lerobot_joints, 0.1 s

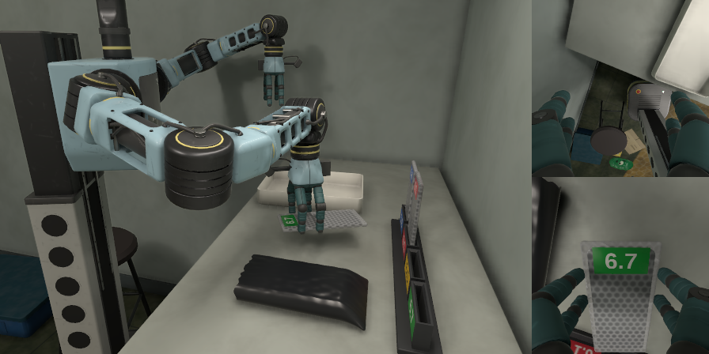R joints 72 50 -73 109 76 -98 -36, 459 -204 62, 3 -6 -100, -4 100 -6, 82, tips 19 -48 131, 19 50 131, -19 49 131, -19 -49 131. L joints 116 63 -93 102 -74 107 -49, 443 300 245, 0 0 -100, 0 -100 0, 112, tips 19 66 131, 19 -66 131, -19 -66 131, -19 66 131. Torso joints 641. Base. Camera 312 -908 412, 8 94 -34, 100 -9 0
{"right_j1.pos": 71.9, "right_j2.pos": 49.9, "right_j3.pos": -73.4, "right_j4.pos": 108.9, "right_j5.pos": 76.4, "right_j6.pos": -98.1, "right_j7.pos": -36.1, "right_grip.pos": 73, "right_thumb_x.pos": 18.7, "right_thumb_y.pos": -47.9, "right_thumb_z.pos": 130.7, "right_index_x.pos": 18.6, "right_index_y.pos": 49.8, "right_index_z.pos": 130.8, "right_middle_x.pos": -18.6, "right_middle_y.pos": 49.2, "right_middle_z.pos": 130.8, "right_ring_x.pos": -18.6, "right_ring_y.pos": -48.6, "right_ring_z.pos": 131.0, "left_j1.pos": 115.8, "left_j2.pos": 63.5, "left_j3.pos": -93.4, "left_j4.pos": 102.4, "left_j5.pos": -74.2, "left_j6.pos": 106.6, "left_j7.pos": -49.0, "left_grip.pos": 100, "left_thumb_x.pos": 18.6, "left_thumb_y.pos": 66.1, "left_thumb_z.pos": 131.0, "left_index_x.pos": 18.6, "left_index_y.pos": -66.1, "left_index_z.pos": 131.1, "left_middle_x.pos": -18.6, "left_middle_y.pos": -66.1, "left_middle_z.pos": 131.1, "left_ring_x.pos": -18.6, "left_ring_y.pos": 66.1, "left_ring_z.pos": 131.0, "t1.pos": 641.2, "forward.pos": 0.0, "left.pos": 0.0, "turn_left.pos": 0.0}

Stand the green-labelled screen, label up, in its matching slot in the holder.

{"right_j1.pos": 76.4, "right_j2.pos": 49.5, "right_j3.pos": -75.4, "right_j4.pos": 112.6, "right_j5.pos": 71.9, "right_j6.pos": -103.6, "right_j7.pos": -46.5, "right_grip.pos": 60, "right_thumb_x.pos": 18.6, "right_thumb_y.pos": -40.8, "right_thumb_z.pos": 130.9, "right_index_x.pos": 18.6, "right_index_y.pos": 39.9, "right_index_z.pos": 131.7, "right_middle_x.pos": -18.6, "right_middle_y.pos": 38.5, "right_middle_z.pos": 131.5, "right_ring_x.pos": -18.6, "right_ring_y.pos": -39.9, "right_ring_z.pos": 131.7, "left_j1.pos": 115.8, "left_j2.pos": 63.5, "left_j3.pos": -93.4, "left_j4.pos": 102.5, "left_j5.pos": -74.2, "left_j6.pos": 106.6, "left_j7.pos": -49.0, "left_grip.pos": 100, "left_thumb_x.pos": 18.6, "left_thumb_y.pos": 66.1, "left_thumb_z.pos": 131.0, "left_index_x.pos": 18.6, "left_index_y.pos": -66.1, "left_index_z.pos": 131.1, "left_middle_x.pos": -18.6, "left_middle_y.pos": -66.1, "left_middle_z.pos": 131.1, "left_ring_x.pos": -18.6, "left_ring_y.pos": 66.1, "left_ring_z.pos": 131.0, "t1.pos": 641.3, "forward.pos": 0.0, "left.pos": 0.0, "turn_left.pos": 0.0}
